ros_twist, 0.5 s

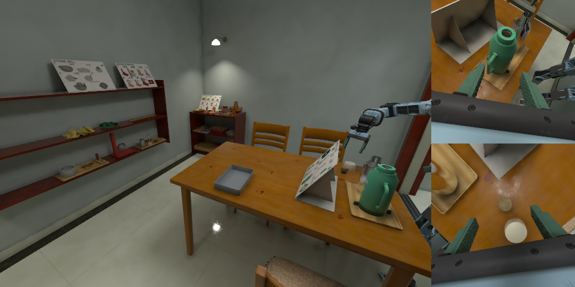R 405 -341 934, 31 21 -93, 58 -81 1, 90. L 475 252 1096, 4 -79 -61, -100 -5 -1, 60. Base. Camera 1183 913 1413, 13 -93 -36, -99 -13 -1

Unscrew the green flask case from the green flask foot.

right_twist: {linear: {x: 0.015, y: 0.081, z: 0.176}, angular: {x: -0.10, y: 0.12, z: 0.05}}
right_gripper: {position: 0.090}
left_twist: {linear: {x: 0.000, y: 0.000, z: 0.000}, angular: {x: 0.00, y: 0.00, z: 0.00}}
left_gripper: {position: 0.060}
cmd_vel: {linear: {x: 0.000, y: 0.000}, angular: {z: 0.000}}
